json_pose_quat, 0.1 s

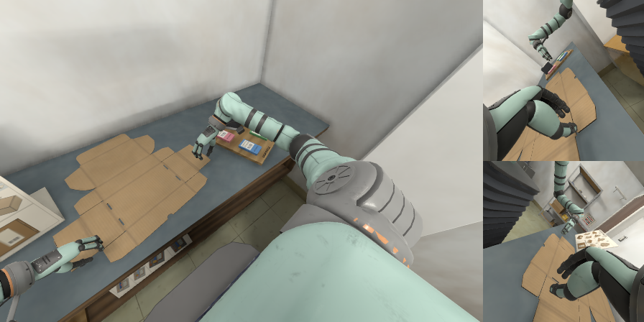R 467 -230 116, -1 22 -98, -2 98 22, 20, tips 13 23 105, 18 56 105, 3 56 105. L 405 182 53, 6 -22 -97, -27 94 -23, 20, tips 13 -23 105, 18 -56 105, 4 -56 105. Base. Camera 102 -52 591, 43 -45 -79, -66 -75 7
{"right": {"position": [0.467, -0.230, 0.116], "rotation": [0.006, 0.011, -0.994, -0.109], "gripper": 0.020, "thumb": [0.013, 0.023, 0.105], "index": [0.018, 0.056, 0.105], "middle": [0.003, 0.056, 0.105]}, "left": {"position": [0.405, 0.182, 0.053], "rotation": [0.014, -0.137, 0.984, -0.112], "gripper": 0.020, "thumb": [0.013, -0.023, 0.105], "index": [0.018, -0.056, 0.105], "middle": [0.004, -0.056, 0.105]}, "base": [0.000, 0.000, 0.000]}

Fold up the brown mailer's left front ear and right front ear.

{"right": {"position": [0.471, -0.213, 0.068], "rotation": [0.007, 0.037, -0.993, -0.112], "index": [0.018, 0.056, 0.106]}, "left": {"position": [0.405, 0.181, 0.046], "rotation": [0.015, -0.137, 0.984, -0.112], "index": [0.018, -0.056, 0.106]}}
